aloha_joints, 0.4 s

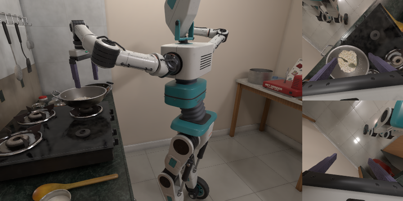R joints 29 114 -11 117 117 -97 20, 294 -442 296, 0 0 -100, 0 100 0, 128. L joints 148 73 -126 98 -71 104 -143, 396 430 311, 4 -5 -100, -24 97 -5, 128. Torso joints 388. Base. Camera -390 963 545, 55 -76 -36, -81 -58 -2
[2.576, 1.280, -2.205, 1.715, -1.238, 1.817, -2.493, 1.00, 0.500, 1.984, -0.195, 2.034, 2.048, -1.694, 0.349, 1.00, 0.388, 0.000, 0.000, 0.000]

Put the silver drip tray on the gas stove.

[2.574, 1.278, -2.205, 1.712, -1.237, 1.815, -2.494, 1.00, 0.487, 1.982, -0.185, 2.031, 2.047, -1.694, 0.350, 1.00, 0.388, 0.045, -0.001, -0.051]
